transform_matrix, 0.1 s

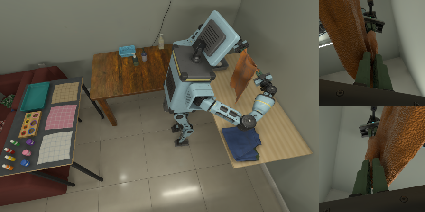R 505 -78 1260, 1 100 5, -86 3 -51, 5. L 506 118 1257, 0 -100 5, 87 2 50, 7. Base. Camera -341 -901 2207, 5 55 -83, 99 -15 -4
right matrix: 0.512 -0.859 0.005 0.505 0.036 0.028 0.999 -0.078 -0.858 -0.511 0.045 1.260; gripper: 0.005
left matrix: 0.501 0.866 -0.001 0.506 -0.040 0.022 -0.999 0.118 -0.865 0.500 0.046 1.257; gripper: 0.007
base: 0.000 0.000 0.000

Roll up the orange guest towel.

right matrix: 0.495 -0.869 0.006 0.506 0.038 0.028 0.999 -0.078 -0.868 -0.494 0.047 1.260; gripper: 0.003
left matrix: 0.481 0.877 -0.004 0.506 -0.043 0.019 -0.999 0.119 -0.876 0.480 0.047 1.257; gripper: 0.006
